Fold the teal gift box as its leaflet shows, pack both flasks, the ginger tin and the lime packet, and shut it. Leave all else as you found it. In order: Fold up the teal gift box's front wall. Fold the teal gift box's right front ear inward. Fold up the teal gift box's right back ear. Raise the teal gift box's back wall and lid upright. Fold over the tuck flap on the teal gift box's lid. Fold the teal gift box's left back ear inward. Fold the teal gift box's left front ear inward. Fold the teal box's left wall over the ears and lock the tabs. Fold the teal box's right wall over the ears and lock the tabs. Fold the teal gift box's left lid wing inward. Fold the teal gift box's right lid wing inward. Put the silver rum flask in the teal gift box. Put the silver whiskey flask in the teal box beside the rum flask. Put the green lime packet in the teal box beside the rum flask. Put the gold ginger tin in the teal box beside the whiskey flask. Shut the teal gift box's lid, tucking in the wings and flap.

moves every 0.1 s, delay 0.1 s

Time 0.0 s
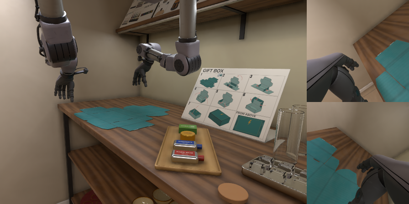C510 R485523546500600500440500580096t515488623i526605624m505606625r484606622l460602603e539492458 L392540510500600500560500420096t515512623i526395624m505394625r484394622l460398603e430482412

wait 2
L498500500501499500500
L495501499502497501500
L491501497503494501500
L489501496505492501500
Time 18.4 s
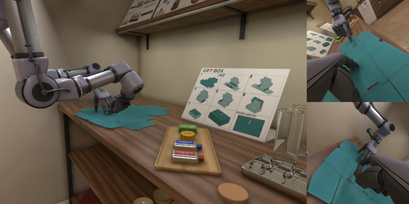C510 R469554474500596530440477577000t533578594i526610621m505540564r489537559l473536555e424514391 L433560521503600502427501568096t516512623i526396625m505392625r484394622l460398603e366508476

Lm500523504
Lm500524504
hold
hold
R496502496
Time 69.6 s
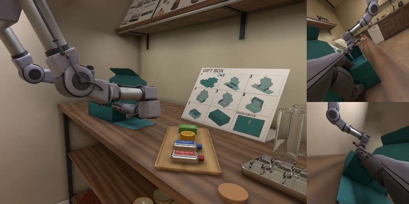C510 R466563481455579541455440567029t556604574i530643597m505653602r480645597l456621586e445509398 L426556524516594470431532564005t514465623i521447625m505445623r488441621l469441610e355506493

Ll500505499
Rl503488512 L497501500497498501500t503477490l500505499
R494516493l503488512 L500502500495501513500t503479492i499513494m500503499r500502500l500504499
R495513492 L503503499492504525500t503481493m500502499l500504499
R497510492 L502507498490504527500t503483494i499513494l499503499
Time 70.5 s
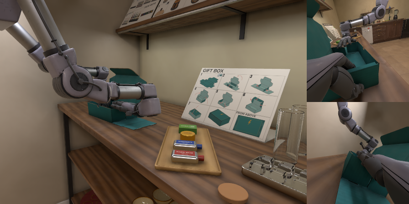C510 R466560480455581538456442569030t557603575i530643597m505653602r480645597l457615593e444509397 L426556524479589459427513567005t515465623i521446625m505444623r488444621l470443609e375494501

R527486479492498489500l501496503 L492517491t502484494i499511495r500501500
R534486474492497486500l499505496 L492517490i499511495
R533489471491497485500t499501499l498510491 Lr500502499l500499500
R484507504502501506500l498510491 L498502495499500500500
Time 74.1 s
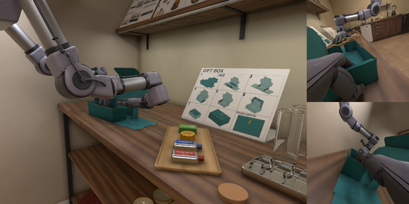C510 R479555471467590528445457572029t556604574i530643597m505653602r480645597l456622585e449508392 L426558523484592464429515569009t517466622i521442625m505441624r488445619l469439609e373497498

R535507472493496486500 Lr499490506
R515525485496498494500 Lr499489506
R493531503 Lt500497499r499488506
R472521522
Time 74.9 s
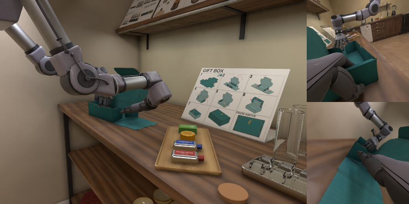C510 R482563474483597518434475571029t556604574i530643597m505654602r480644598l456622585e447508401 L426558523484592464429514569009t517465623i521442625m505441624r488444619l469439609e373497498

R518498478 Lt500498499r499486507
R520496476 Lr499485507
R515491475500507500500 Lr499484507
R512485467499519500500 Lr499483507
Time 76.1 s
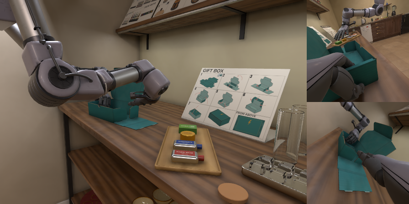C510 R492551453492597524471475592029t556604574i530643597m505653602r480644598l456622585e446507366 L426558523483592464429515569009t517465622i521442625m505441624r488444620l469439609e373497498

Rt499495506i499492509m500478516r501491509l500499502
Rt496488513i498485514m500422521r505448524l504481514 Lr498479507
Rt489482516i497474519m500394482r509404501l514436514
Rt480482513m500420444r507410452l517419480
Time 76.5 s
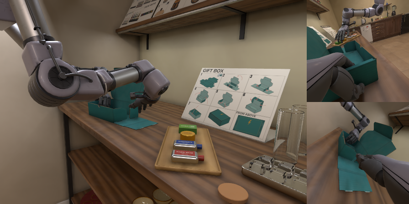C510 R492551453492597524470475592002t553596584i529631609m505596626r484608619l459608597e446507366 L426558523483592464429514569009t517465621i521442625m505441624r488444620l469439609e373497498

Rt483485510m500468448r503451442l511442456 Lr498478507
Rt490494501i499492504r500491466l503481460
Rt497496501m500500493r500500492l500499482
Rt498498500m500501495r500501494l500500493 Lt500498500r498477507
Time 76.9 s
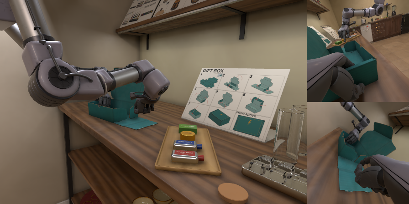C510 R492551453492597524471475592000t534580594i527612620m505539568r489536564l473536559e446507366 L426558524483592464429514569008t517465621i521442625m505441624r488444620l469439609e373497498

R500502493498506499500l500500497
R503503485495517498500
R503504480493524498500
R504504481494526497500 Li500500499r498477506
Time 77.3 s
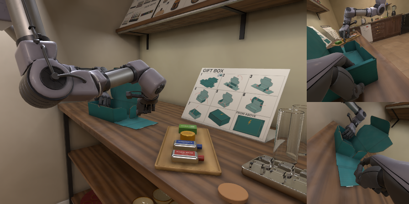C510 R494552450498598520486480597000t533578594i526610621m505540564r489537559l473536554e443508362 L426558524483592464429514569008t517464622i521442626m505441624r488443620l469439609e372497498

R503506483494527496500 Lt499499500r498476506
R501509484493527496500
R498513488493527497500 Li500501500
R495517491493527497500 Lr498477507
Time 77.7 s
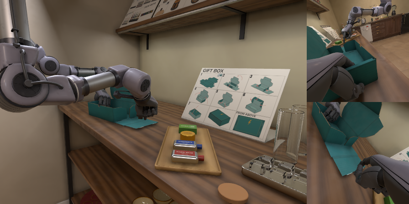C510 R496555444508599510524488596000t533578594i526610621m505540564r489537558l473536554e430510360 L426558524483592464429514569008t517464622i522441625m505441624r488442620l469439609e372497498

R494519494494521497500
R495519496497510498500
R497514496 Lt501500500i500502500r498478507
R498507496
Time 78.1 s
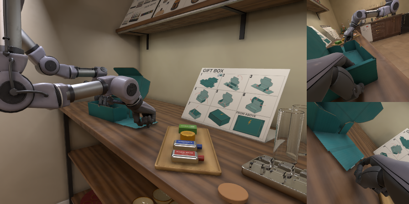C510 R495562442512599502546493588000t533578594i526610621m505540564r489537558l473536554e417513368 L426558524483592464429514569008t516464622i522441625m505441624r488442620l469439609e372497498

hold
R498503497499500500500 Lr498478507
hold
hold
R493502503i500499500
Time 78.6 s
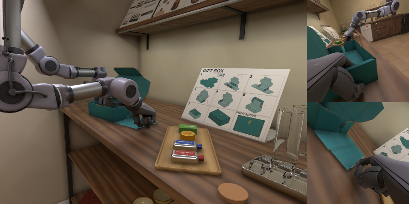C510 R495562442513599502546492588000t533578594i527611621m505540564r489537558l473536554e416513368 L426558524483592464429514569008t517464622i521441625m505441624r488443620l469439609e372497498

R489502509500499502500
R492505507508499510500 Lt500500499r498478507
R495509500517499520500
R494511498521498524500i501505498 Li500501499
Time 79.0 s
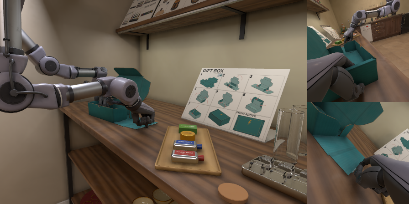C510 R494562445508599508547489588000t533578594i526605623m505540564r489537558l473536554e416513369 L426558523483592464429514569008t517465622i521442625m505441624r488444619l469439609e372497498

R494510499522498525500i501506498 Lt500499500
R493505500520498524500
R492499502519498522500i501506498
R492492504517499519500 Lr498477507
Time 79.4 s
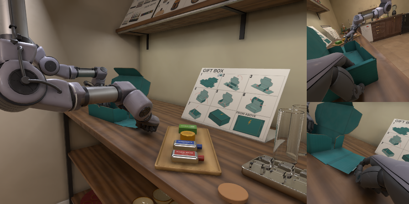C510 R492565446475589538552479583000t533578594i526609621m505540564r489537558l473536554e432508355 L426558523484592464429514569009t517465622i521442625m505441624r488444619l469439609e372498498

R492486503515500517500 Li500501500
R487482507510499511500i500501500 Lt500500501
R483478511505499506500 Lt500501501
R479475515499499499500i500499501 Li500501500
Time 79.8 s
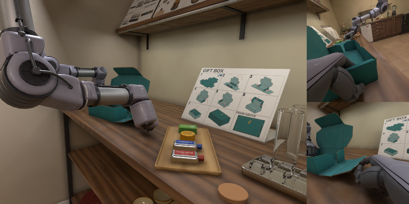C510 R488559450456571555557474578000t533578594i527612620m505540564r489537558l473536554e439505352 L426558524484592464429514569009t517465622i521441625m505441624r488443619l469439609e372497498

R480473516495498494500
R489479511496489489500 Lt500499500r498479507
R499486507498479487500 Lt500498500
R505490506499474486500 Li500502500r498480507
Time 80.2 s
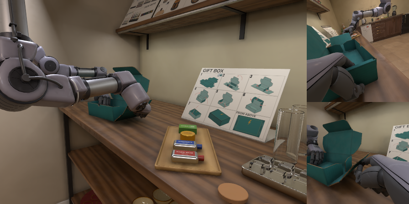C510 R481548457458576550549473583000t533578594i527611621m505540564r489537558l473536554e434508355 L426558524484592464429515569009t517465623i521441625m505441624r488442620l469439609e372497498

R504491507499474486500 Lr498480507
R503491509499474486500
R503490511499473486500 Lt500498499
R503490513499473486500i500501499 Lr498480507
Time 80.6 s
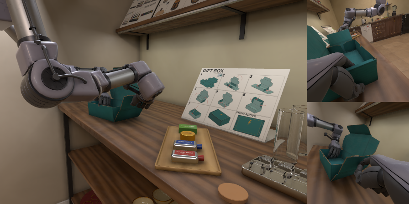C510 R483544461460585533508468594000t533578594i527611621m505540564r489537558l473536554e444508365 L426558524484592464429515569008t517464623i521442626m505441624r488442620l469439609e372497498

R501491513499476488500 Li500502499
R499494508499484492500i500501499 Lr498481507
Lt499498499
hold
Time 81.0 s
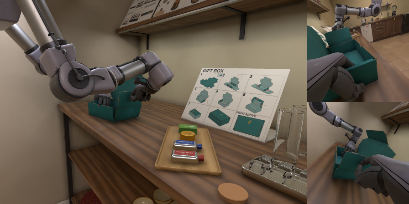C510 R485540466467592520471470591000t533578594i526609621m505540564r489537558l473536554e450508382 L426558524484592464429515569008t517464622i521442625m505441624r488442620l469439609e372497498

hold
Lt500497499i500501499
hold
hold
R498501498
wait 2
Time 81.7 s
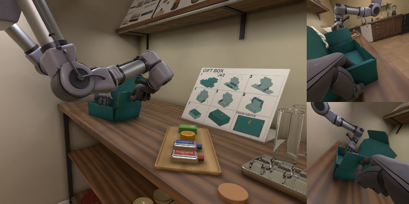C510 R485540466467592519471471591000t533578594i526609621m505540564r489537558l473536554e450508382 L426558524484592464429514569008t517464622i521442625m505441624r488443619l469439609e372497498

Ri500502500 Lr498481507
hold
Rt500498502i500500501m500500501 Lt500496500r498482507
Rt499484516i500499501m500498512r500498505l500499501 Lt500496499i500502500
Rt493453531i500498502m500510541r501497524l501496515
Rt488427527i500498502m500541556r499526557l499507541
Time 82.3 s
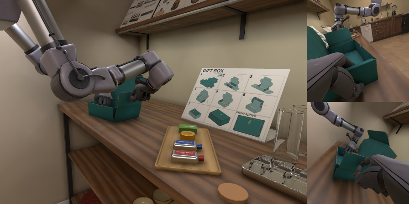C510 R485540466467592519471471591000t533574599i526608623m505539567r489537560l473536555e450508382 L426558524484592464429514569007t517463622i521441625m505441624r488443620l469439609e372497498

Rt485432512i500498501m500564544r495563556l492541551 Lt501496499
Rt489455498m500553518r495563533l486568530
Rt494479496m500527502r497538505l489552507
Rm500510499r498517498 Lt500495498
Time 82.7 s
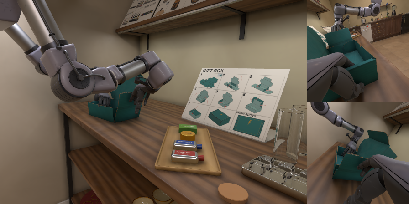C510 R485540466467592519471471591088t518496626i526603625m505596626r486588624l466574610e450508382 L426558524483592464429514569007t517463622i521442625m505441624r488443620l469439609e372497498

Rt499497499i500503499r499510498l498509496
Ri500504499
Ri500504499 Lt501495498
Ri500504499 Lt501494498
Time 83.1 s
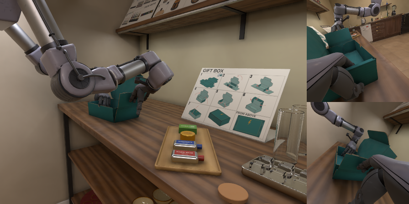C510 R485540466467592519471471591096t515488623i526604625m505606625r484606622l460601604e450508382 L426558524483592464429514569007t517463622i521442625m505441624r488443620l469439609e372497498

R496499500500499498500t500507501i500497500m500498500r500497500l500499501
R487495510502494493500t500509501i500496501m500495500r501494500l501497502
R477493518504490489500t500508501i499494501m500495500 Lr499482507
R474493519504489487500t500506500i499494500m500495500r500495500l501496502
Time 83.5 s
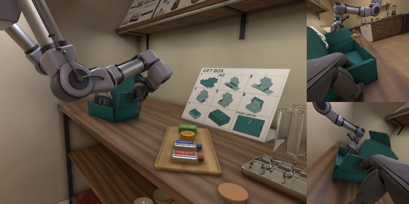C510 R483539468471594519466471589093t515494624i525601625m505604625r484603622l461600604e448509385 L426558524483592464429514569007t517463622i521442625m505441624r488443619l469439609e372497498

R475494515504489487500t500506500m500495500r501494500 Lt501493497
R477497512504489487500t499505500i500497499m500495500r501494500l501497501
R478501509503489488500t499507500i500497500m500495500r501494500l500498501
R479505507502490491500t500507500i500496500m500495500r501494500
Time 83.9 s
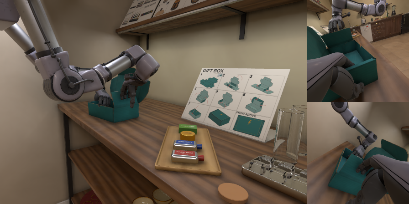C510 R474536477487597522447474580077t515502624i524590626m505597625r485595621l462596606e437511396 L426558524483592464429514569007t517463622i521442625m505441624r488443620l469439609e372497498

R481509507501490494500t500506500i500496500m500495500r501494500l501498501
R485511508501490495500t500505500i500496500m500495500r500495500l501497501 Lt500493498
R489512508500492496500t500504500i500495500m500495500r500495500l501497501
R491513505500496498500t500504500i500495500m500495500r500495500
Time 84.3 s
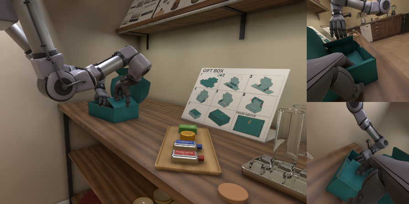C510 R468538481494597524433478571061t515509624i524581625m505590625r486588621l462593607e429511404 L426558524483592464430514570007t517463622i521442625m505441624r488443619l469439609e372497498

R492514503498498501500t500504500i500495500m500495500r500495500l501496502
R492513504494500506500t500504500i500495500m500495500r500495500l501493502 Lt501492497
R493511505490500509500t500503500i500495500m500495500r500495500l502491501
R495511503488500511500t500503500i500496500m500495500r500495500
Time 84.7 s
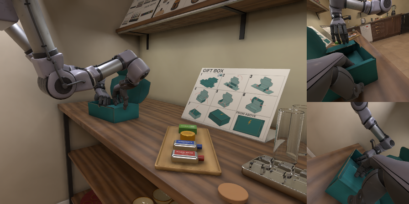C510 R465543485491597521430479569049t515514624i523573625m505584625r486582621l463588609e427510409 L426558524483592464430514570007t517463622i521442625m505441624r488443620l469439609e372497498

R497512501489500510500t500503500i500496500m500495500r500495500l501496500
R499512500494500506500t500499500i500496500m500495500r500495500l501495500
R499513501i500496500m500495500r500495500l501495500
R499511499499500499500i500502500m500495500r500495500l501496500
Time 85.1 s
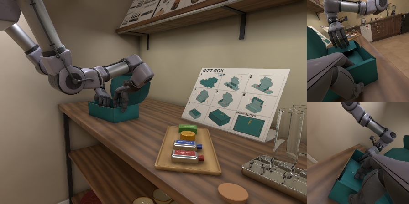C510 R463547486478597507433479571042t515515624i522568625m505578625r487575621l465580610e433507415 L426558524483592464430514570007t517463622i521442625m505441624r488443620l469439609e372497498

R499510497498500498500i500502500m500495500r500495500l501496500
R499510496497500497500m500495500r500495500l501496500
R499509496497500496500t500504500i500499500m500500499r500500501l501495500
R499508495497500496500t500508499i500497499m500500499r500499500l501493500 Li500501499
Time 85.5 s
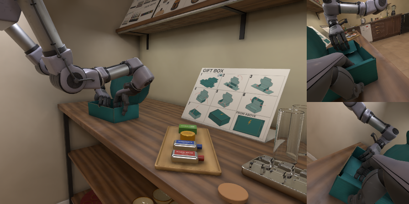C510 R464550487479598505432482571041t515514624i522569625m505571625r487570621l466574609e433507416 L426558524483592464430514570007t517463622i521442625m505441624r488443620l469439609e372497498

R499508495496500497500t500509499i500496499m500499500l501493500
R499509495496499497500t500506499r500497499l501495500
R499509495497499497500t501505500i500496500l501497500 Lt500492498
R499508495498500498500t501506500i500495500m500498500l500498500 Lr498481507
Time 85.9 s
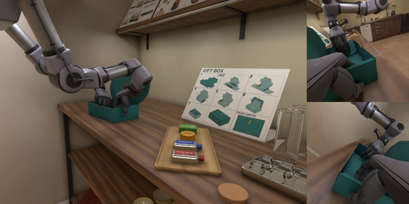C510 R465553486484599500431489572033t515520624i522566624m505570625r487569621l468566609e431507418 L426558524483592464430514570007t517463622i521441625m505441624r488443620l469439609e372497498

R499507495498500499500t501506500i500495500m500498500l500498500 Li500502500
R499507495498500499500t500508499i499494499m500496500l501497500
R499506496t500509498i499493498m500496499l501497500
R499506496499500499500t500510498i499493499m500496499l501497500
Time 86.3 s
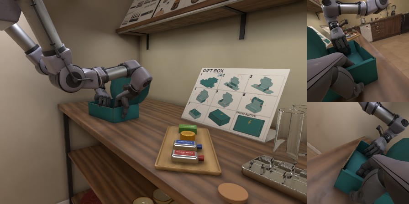C510 R465555485486599497431493572026t515524624i522562625m505568625r487568621l469563609e431506418 L426558524483592464430514570006t517463622i521441625m505441624r488443620l469439609e373497498

R499505496t501511498i500494499m500497499 Lt501492497
R500505495499500499500t500511498i499492498m500497500
R500506494t500513497i499491497r500499500l500498499
R500506494499500499500t500514497i499489497m500496499l500497499
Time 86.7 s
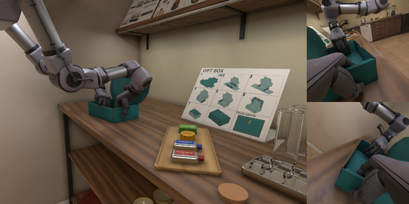C510 R465556485487599496431494572021t515527623i522561625m505564624r487568621l469562610e431506419 L426558524483592464430514570006t517462622i521441625m505441624r488443620l469439609e373497498

R501507493500500499500t501515496 Li500503499
R501506493502501501500t501515496i499488497r500499500l500499500 Lt500492496
R501506493504501504500
R502506493505501506500t501516495i499487495m500495498r500499500
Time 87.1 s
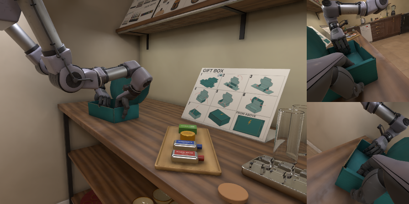C510 R466556485487599498431493572020t515528623i522561625m505564624r487566621l469562609e431507418 L426558524483592465430514570006t517462622i521441625m505441624r488443620l469439609e373497498

R502505492506501506500t501517495i499486495r500499500l500497499
R502504492506502506500
R502503492506502506500t501518495i499484495m500494498r500498500l500496499
R502503493506501505500i499483494m500493498l500496499
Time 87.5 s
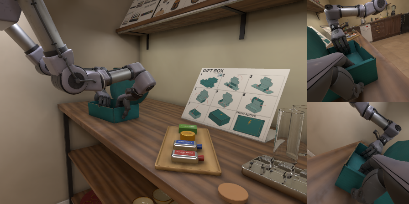C510 R466556484478597506433480571018t515529623i522562625m505564625r488566621l468564609e435508413 L426558524483592464430514570006t517463621i521442625m505441624r488443620l469439609e373497498

R502502493506501505500t502520494i498480493m500491497r500497499
R502501493505502505500 Lt501492498
R501501494504502505500t502521493i498480492m500490496r500497499l500496499
R501500495503501503500t502522492i498481492l500496499
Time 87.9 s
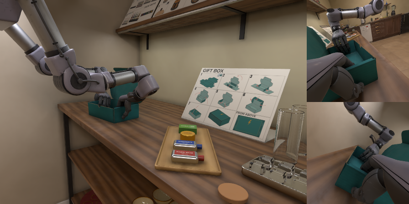C510 R467556484471595514435470570012t515533622i521559625m505561624r488563621l468564609e439508409 L426558524483592464430514570006t517463622i521442625m505441624r488443620l469439609e373497498

R500500496
Rt503522492i499485494m500496499r500499500l500497500
Rl499497500 Lt501493497
R499501498496500501500t502519493l499497500
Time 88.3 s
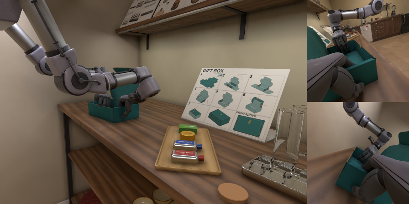C510 R467555483469594516436467569005t515536622i521554624m505556623r488561620l469562609e440508408 L426558524483592464430514570006t517463622i521442625m505441624r488443620l469439609e372497498

R498502501482496503500t502517494i499486494l500496499
R497504503472494506500t502515495i499487495l499496499
R497507501473495508500t502514495i499488495m500497499l499498500
R495510498479496509500r500500501l499502501 Lr498480507
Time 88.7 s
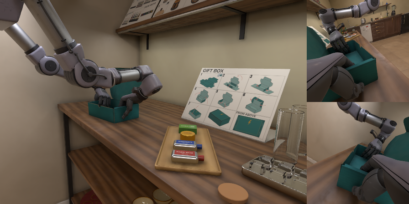C510 R467556484464592488433483572005t514535623i521554625m505555623r488561620l469559608e443503418 L426558524483592464430514570007t517463622i521442625m505441624r488443620l469439609e372497498

R494512495487498507500t502513496
R493513493493500504500t503516494i499490496m500499500l500501500
R492514492r500499500
R492514491t502515495r500498500 Lt500492497
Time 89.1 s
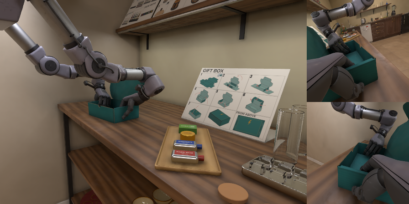C510 R467557484460589476432489572004t515535622i521554625m505556623r488561621l469561609e449496427 L426558524483592464430514570007t517463622i521442625m505441624r488443620l469439609e372497498

Ri499490496
Rl500501500
hold
Rr500498500
L490516491495497506500t501494497i500501499m500499500r498478507l500498500
L492510492496495505500t500499499i501495499m500494500r498474506l499493500
